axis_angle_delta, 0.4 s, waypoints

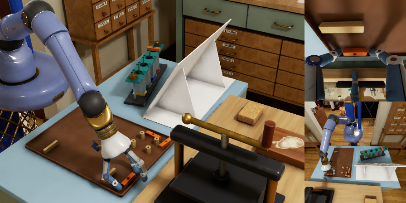R 733 -163 832, 50 -1 -87, 45 86 25, 77, tips 0 -47 146, 40 23 147, -41 23 146. Base. Camera 1264 -802 1660, -48 68 -56, 83 56 -3

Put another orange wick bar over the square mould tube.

position: 0.0 0.0 -0.2; rotation: 0.79 0.61 0.08 0.1; gripper: 7.0; thumb: 0.0 0.5 0.0; index: -0.4 -0.3 0.0; middle: 0.4 -0.2 0.0
base: 0.0 0.0 0.0
